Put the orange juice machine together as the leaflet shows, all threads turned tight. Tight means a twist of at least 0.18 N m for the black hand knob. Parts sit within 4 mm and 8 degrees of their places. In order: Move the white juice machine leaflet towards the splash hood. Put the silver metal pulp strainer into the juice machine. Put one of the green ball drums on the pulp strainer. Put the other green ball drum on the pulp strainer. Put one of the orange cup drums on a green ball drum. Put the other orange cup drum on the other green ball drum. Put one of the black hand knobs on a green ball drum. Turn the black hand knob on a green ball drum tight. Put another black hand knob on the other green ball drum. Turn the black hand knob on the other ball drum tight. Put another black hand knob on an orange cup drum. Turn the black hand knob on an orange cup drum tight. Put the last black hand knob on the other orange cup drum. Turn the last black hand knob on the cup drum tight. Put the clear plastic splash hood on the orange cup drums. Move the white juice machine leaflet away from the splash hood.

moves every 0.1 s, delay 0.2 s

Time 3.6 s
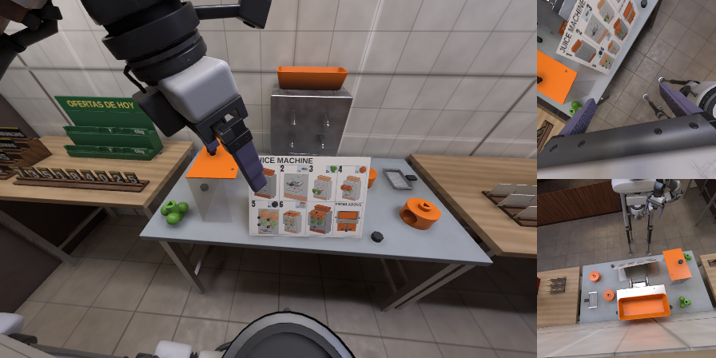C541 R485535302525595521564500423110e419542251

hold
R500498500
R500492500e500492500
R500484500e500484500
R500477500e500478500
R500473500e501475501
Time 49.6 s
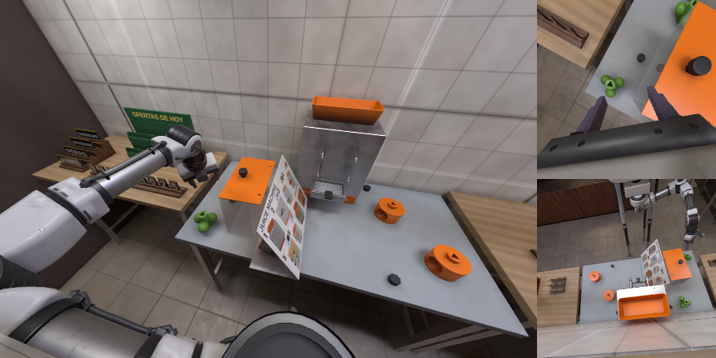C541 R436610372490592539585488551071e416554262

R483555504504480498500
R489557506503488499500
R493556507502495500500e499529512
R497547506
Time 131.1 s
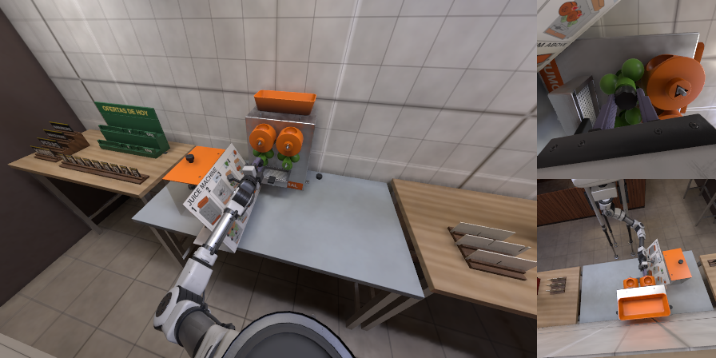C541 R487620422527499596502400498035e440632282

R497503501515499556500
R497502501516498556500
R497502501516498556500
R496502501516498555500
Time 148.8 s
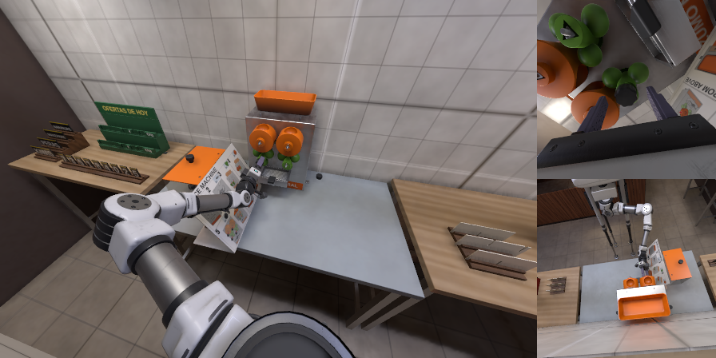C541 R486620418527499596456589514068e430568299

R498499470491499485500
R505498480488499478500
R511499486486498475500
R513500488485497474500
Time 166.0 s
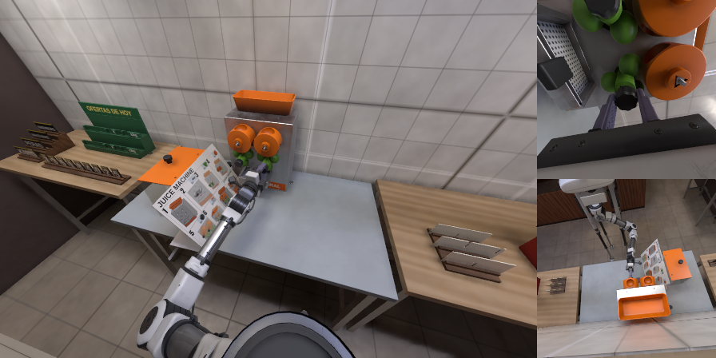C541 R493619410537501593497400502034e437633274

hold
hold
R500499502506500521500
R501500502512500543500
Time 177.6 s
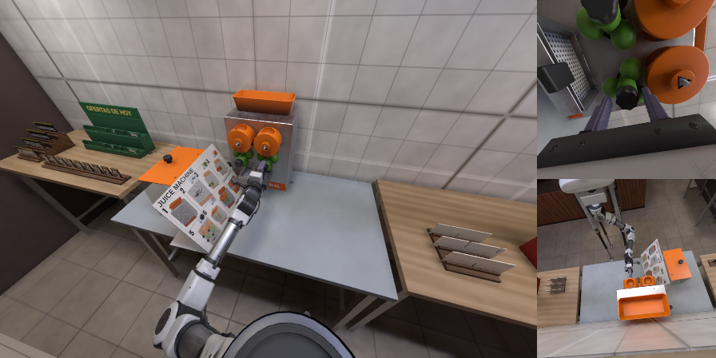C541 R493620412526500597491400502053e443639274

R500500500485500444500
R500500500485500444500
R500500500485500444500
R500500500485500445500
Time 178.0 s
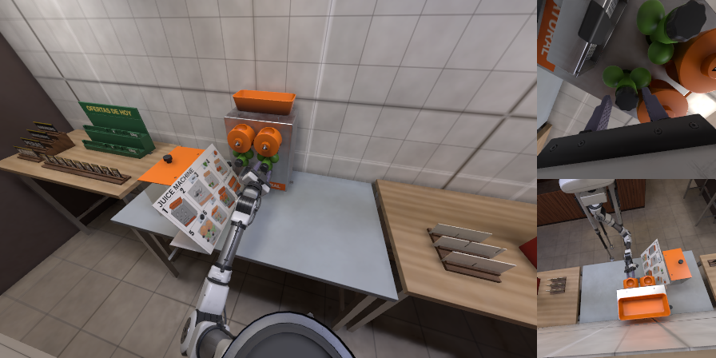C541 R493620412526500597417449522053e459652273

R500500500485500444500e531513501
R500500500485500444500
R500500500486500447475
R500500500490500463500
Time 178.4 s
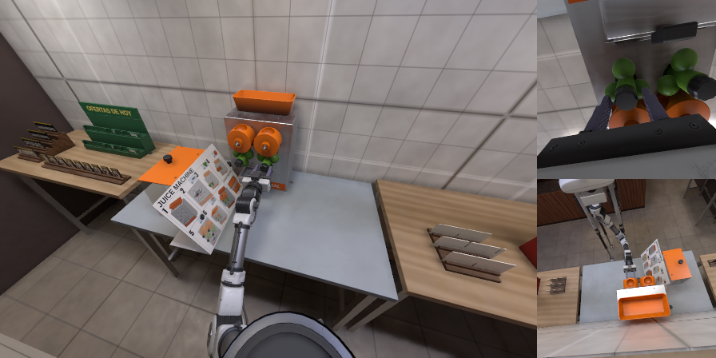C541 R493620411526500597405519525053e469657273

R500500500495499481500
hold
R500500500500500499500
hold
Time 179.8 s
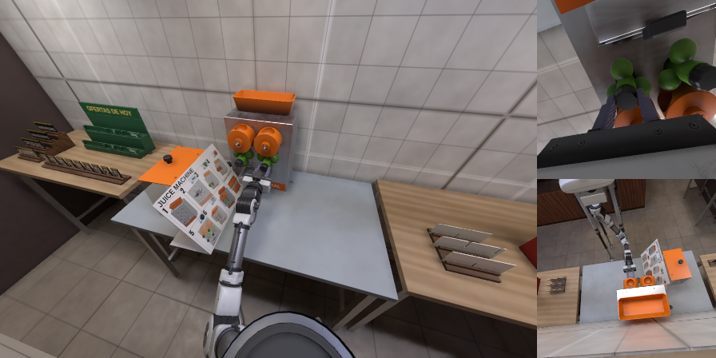C541 R493620412526500597405484526036e467656273

R497502501515499558500
R497502501515499558500
R497502501515499558500
R497502501515499558500
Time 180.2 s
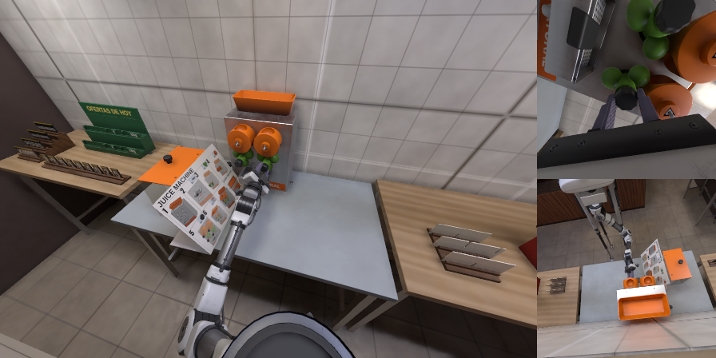C541 R493620412526500597456411511036e450646273

R497502500515499558500
R497502500514499558500
R497502500514499558500
R497502501515499558500
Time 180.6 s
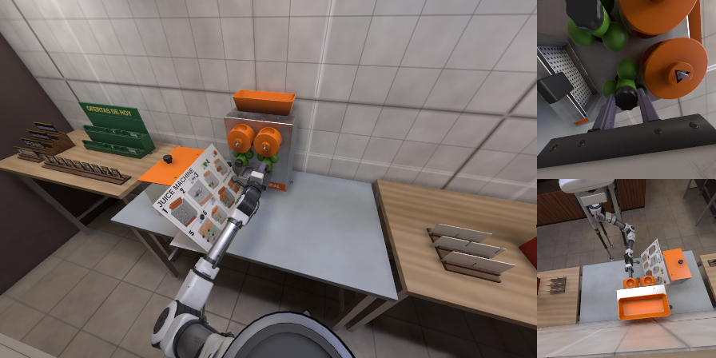C541 R493619412526499597534407490036e439635275

R497502501515499559500
R497502501515499559500
R497502501514499558500
R497502500514499558500
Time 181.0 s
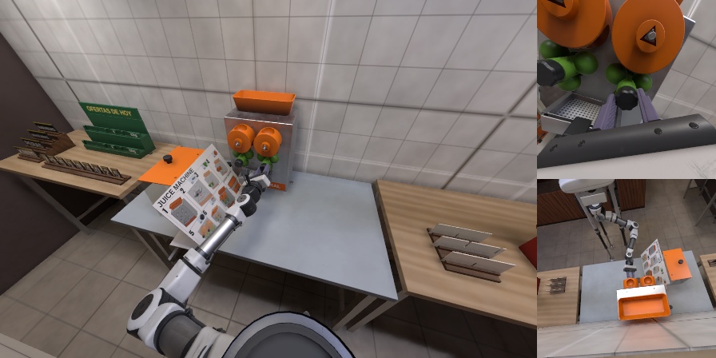C541 R493619412526499597586455476036e433626277

R497501500515499558500
R497501501515500558500
R497501501515500558490e492449517
R498501500515500558500
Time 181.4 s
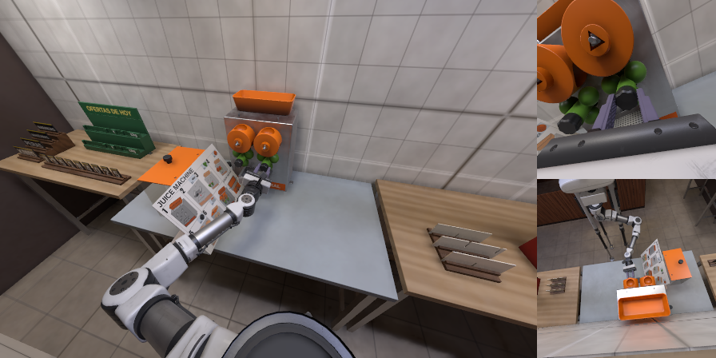C541 R493619412526500597586545477035e424604283

R498501500515500558500
R498501500515500558500
R498501500514500555517
R498501500510500539500
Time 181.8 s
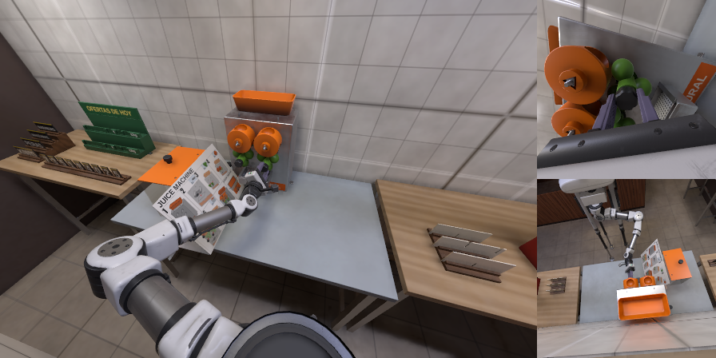C541 R493619411526500597525597493035e425582292

R498500500505500520500
R498500500501499507500
R500500500500500502500
hold
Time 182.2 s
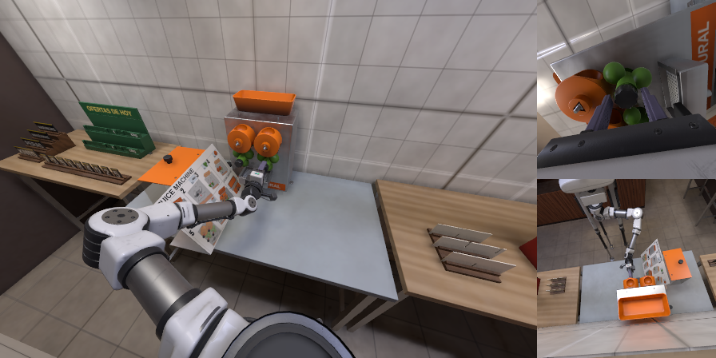C541 R493619412526500597489599503052e427572296

hold
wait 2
R501501500494500478500
R501501500488499455500
R500502500485499444500e489558477
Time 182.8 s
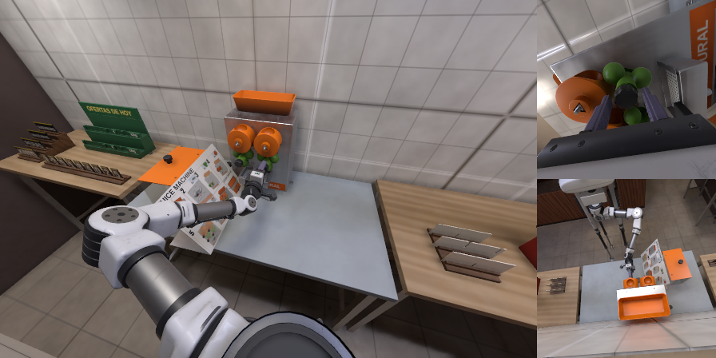C541 R493619412526501597490599502052e427574295

R500501499485500443500
R500501499485500443500
R500500500485500444500
R501500500486500444500
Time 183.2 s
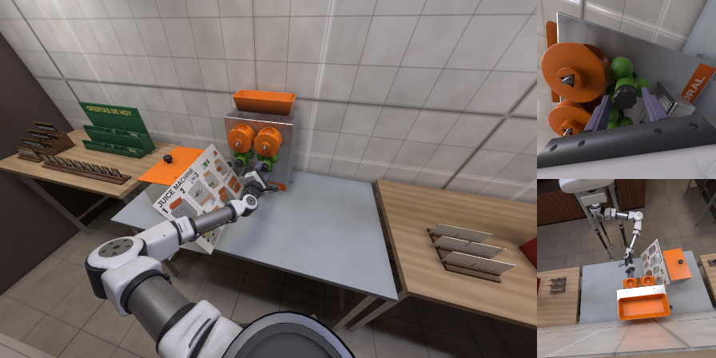C541 R493620411525501597564575483052e424597286

R500500500486500444500
R500500500485500444500
R500499500485500444500
R500500500485500444500
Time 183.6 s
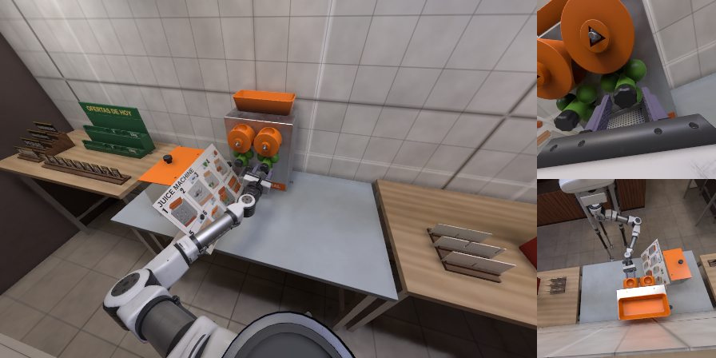C541 R493620411526500597596512474052e427612281

R500500500485499444500
R500500500485499444500
R500500499485500444500
R500500500486500445500
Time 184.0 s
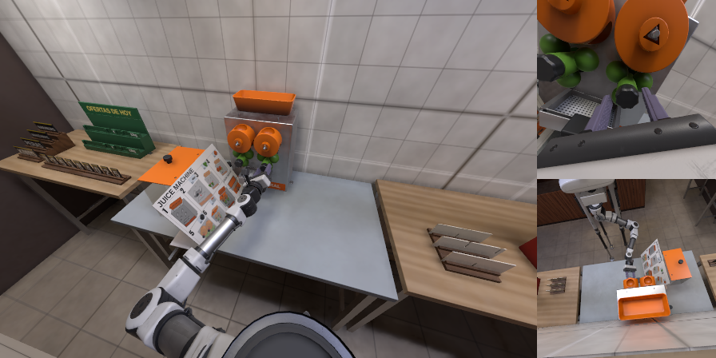C541 R493620412525501597566427483052e435630276

R500500500485500445500
R501500500485500444500e529529495
R499500500485500444500
R500501500485500444500
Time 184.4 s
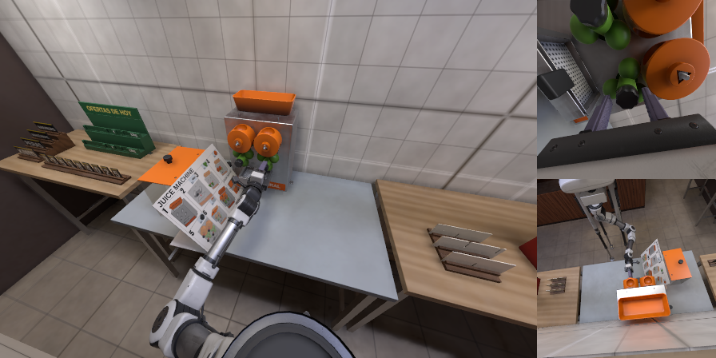C541 R493620411526501597502400500052e442638274

R500500500485500445500
R500500500485500445500
R500499500485499444500
R500500500485499444500
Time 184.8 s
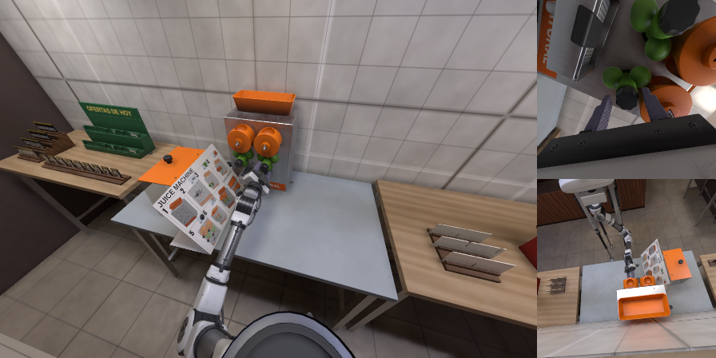C541 R493620411526501597429432519052e455649273

R501500500485500444500
R500500500486500444500e525510502
R500500500486500447475
R500500500490500463500
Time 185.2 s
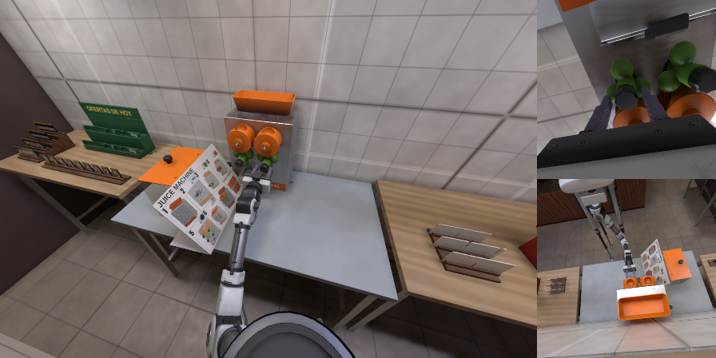C541 R493620411526501597405519525052e472658273

R500500500495500481500
hold
hold
R499500500500500500500
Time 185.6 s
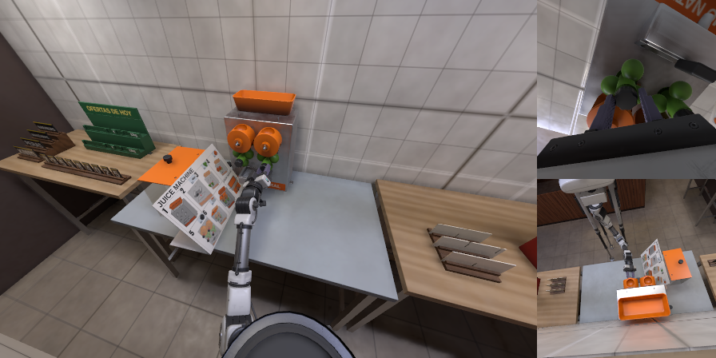C541 R494620411526501597423561520036e476659274

hold
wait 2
R499501501506499522500
R498501501512499544500e483495498
R498501501515499556500
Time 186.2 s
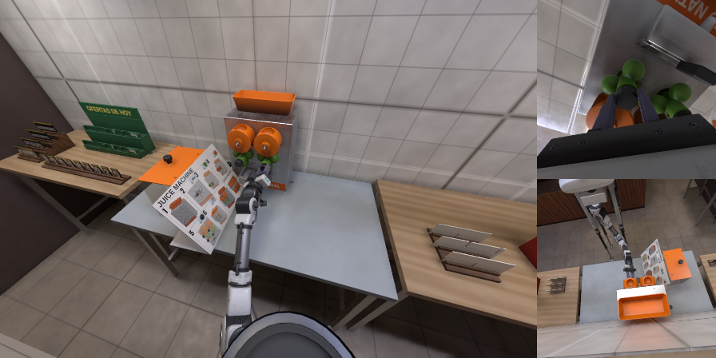C541 R494620411526500597423560520036e476659274

R498502500515499557500
R498502500514499556500
R498502500514499556500e467483499
R498502501514499557500
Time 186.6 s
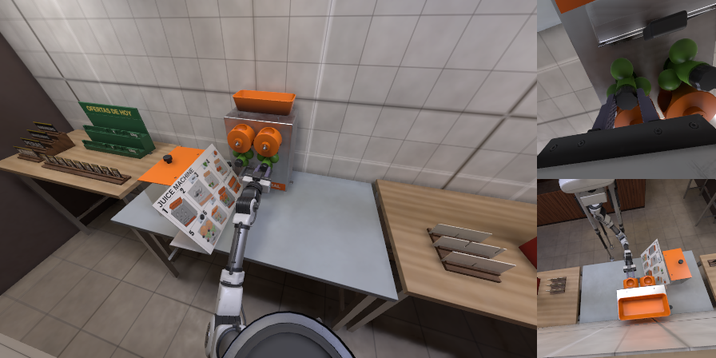C541 R493620411526500597405485526036e468656273

R498502501515500557500
R498502501514500556500
R498503500514499556500
R498503500514499556500
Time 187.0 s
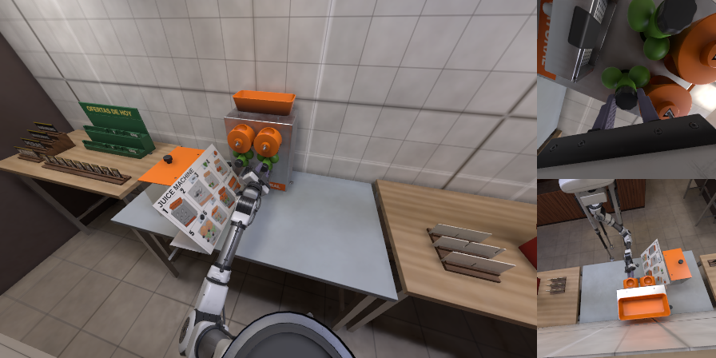C541 R493620412526500597454412512036e450646273

R497503500514500557500
R497503501514500557500
R497502501514499557500
R497502501514499556500
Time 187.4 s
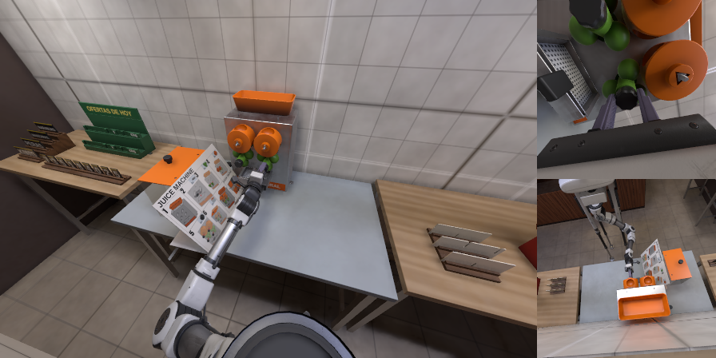C541 R493619412526500596531405491036e439636275

R497502500514499556500
R497502500514499557500
R497502501515499557500
R497502501515499556500
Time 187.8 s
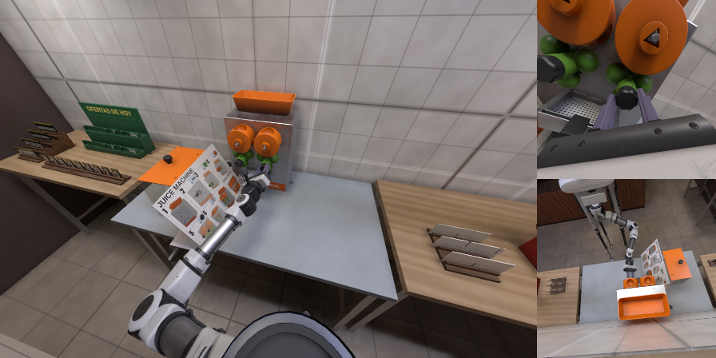C541 R493619412526500596588459476036e431623278

R497501501515499556500
R497500500515499557490e486453514
R498500500515499557500
R498500500514499556500
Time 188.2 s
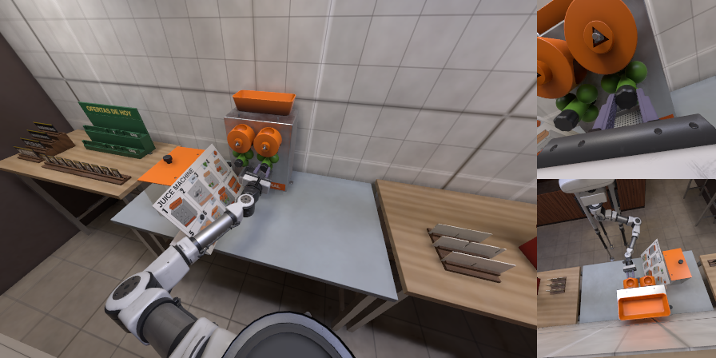C541 R493619412526500597589539476035e425607282

R498500500514500554500e498445520
R498500500512500546500
R499499500509500535490
R500499500505500519500
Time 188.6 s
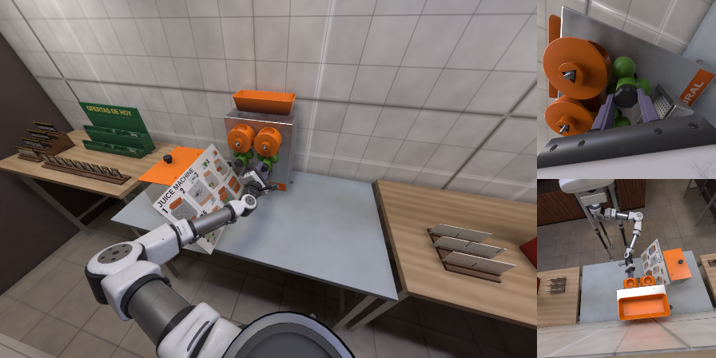C541 R493619411526500597539591489038e424587289

hold
R500499500
R500499500500500501500
hold
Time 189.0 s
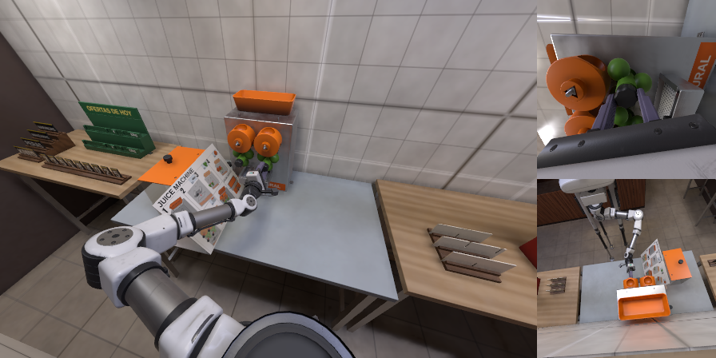C541 R493619411526500597524597493037e424582291

hold
R500499500503500510500
R500499500505500520500
R500500501507500525500
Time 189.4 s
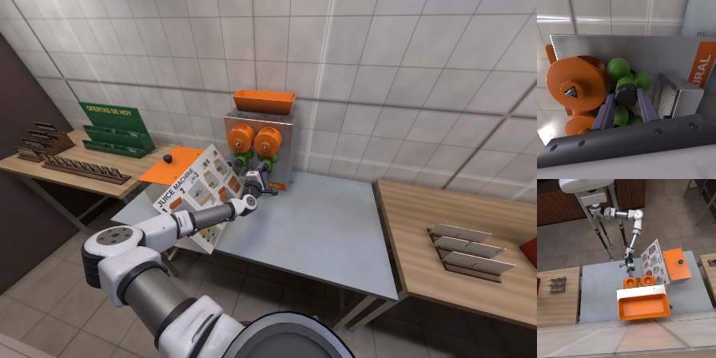C541 R493619411526500597519598494037e425580292

R500499501506500523500
R500499501504500514500
R500500500
hold
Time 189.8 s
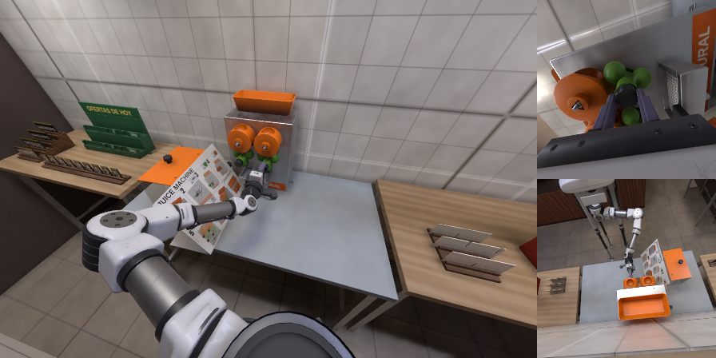C541 R493619411526501597492600501036e427574295

R500500500501500502500
hold
hold
R499500499500500501533
R499500498
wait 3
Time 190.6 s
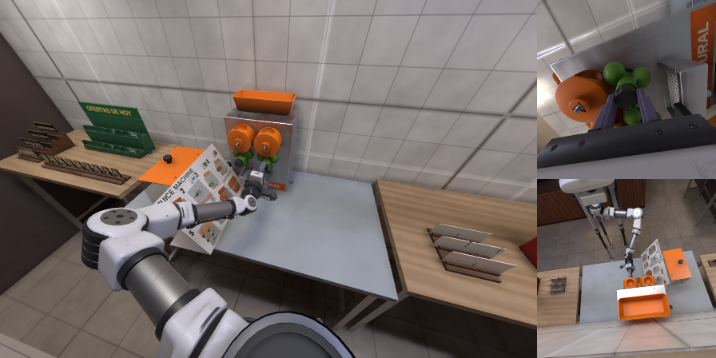C541 R493619411526500597490599502035e427572295

hold
R500500500
hold
hold
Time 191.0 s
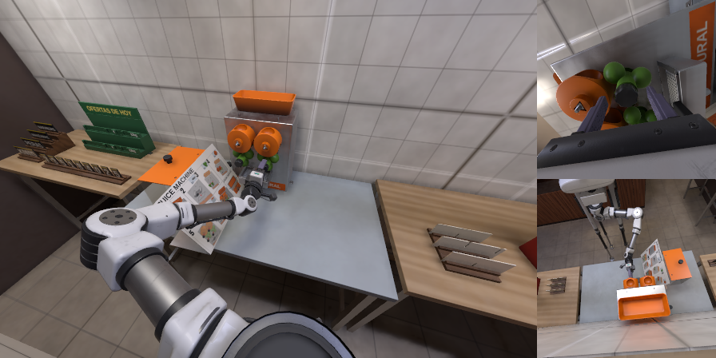C541 R493619411526501597489599502068e427572295

hold
R498500492
R496500483500500500503
R495498472498500497500
R497495466495500493500e486493474
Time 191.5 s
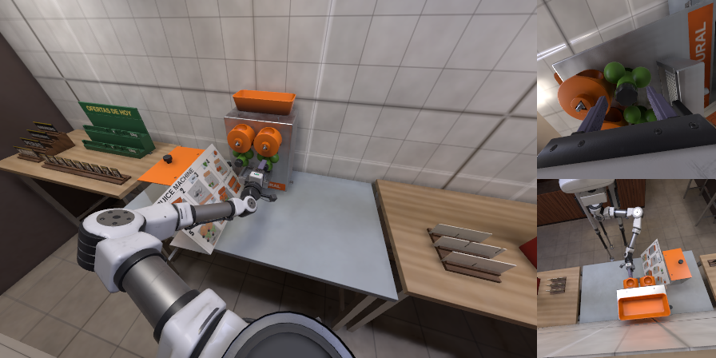C541 R492619408526501597489599502068e425571293

R504491470490500487500
R512487480486500481503
R517486487483499478500
R518486488482498477500
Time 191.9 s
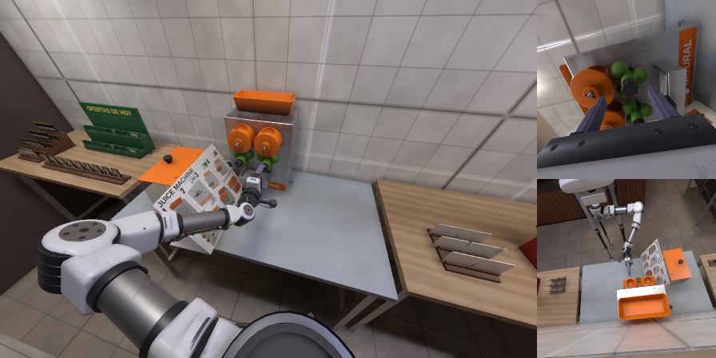C541 R492616397526507596502600492071e422568285

R517485488482497478500
R517485488482496478500
R517485488483494478500
R517486487483493478500e508474498
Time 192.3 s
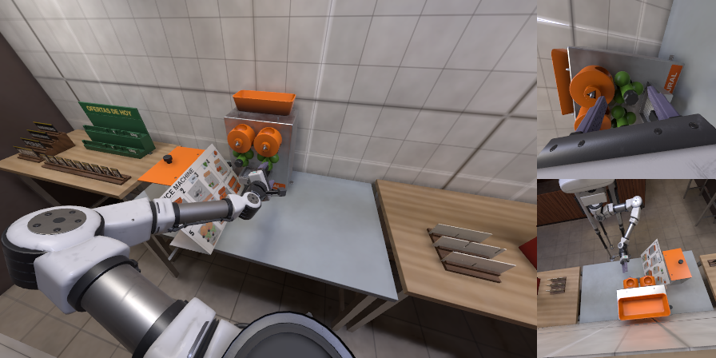C541 R500609391527524593538586466071e423554283

R517486486482493479500e505481496
R517486485482492479500e502489495
R516485484482491480500e501496496
R516486483482490480500e499501497
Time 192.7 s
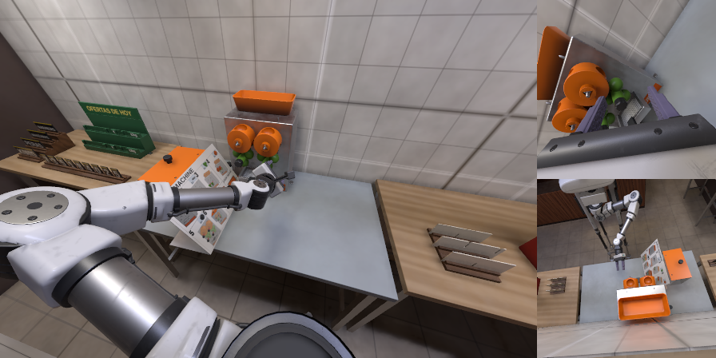C541 R506604386528537589562564454071e425547282

R516487483482489481500e496506499
R516489482483489482500e495513502
R512491483486490485500e496516503
R508494486489492489500e497510502
